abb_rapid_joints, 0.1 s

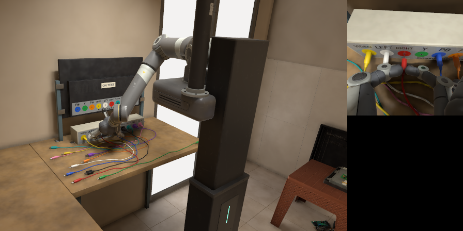R joints 21 88 36 108 33 -69 63, 639 122 40, 71 1 -71, 1 -100 -1, 4, tips 0 -17 158, 30 126 155, 0 10 161, -30 123 159. Torso joints 984. Base. Camera -623 775 675, 69 -65 -33, -66 -74 8
MoveAbsJ [21.0,87.8,35.6,108.1,33.2,-69.1,63.3], vmax, fine, tool0;
g_MoveTo 3.8;
Set_thumb [0.0,-17.0,158.3];
Set_index [30.3,125.8,155.3];
Set_middle [0.0,10.1,160.8];
Set_ring [-30.3,122.6,158.9];
Set_torso [984.1];
Set_base [0.0,0.0,0.0];

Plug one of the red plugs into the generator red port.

MoveAbsJ [20.9,87.6,35.6,107.8,33.2,-68.5,63.0], vmax, fine, tool0;
g_MoveTo 0.0;
Set_thumb [0.0,4.0,143.8];
Set_index [30.3,125.9,155.2];
Set_middle [0.0,-23.1,133.4];
Set_ring [-30.3,127.2,154.2];
